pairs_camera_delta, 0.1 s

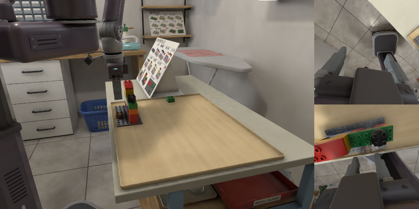R -148 -39 791, 3 92 40, 23 38 -90, 39. L -410 -355 1053, 1 93 36, 68 26 -69, 94. Base. Camera 362, -2 -93 -37

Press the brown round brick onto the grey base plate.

R: position x=+10 y=-39 z=-15 rotation rx=-0.8 ry=+0.0 rz=+0.1 | L: position x=-1 y=+0 z=+0 | base forward=+0 left=+0 turn_left=+0.0
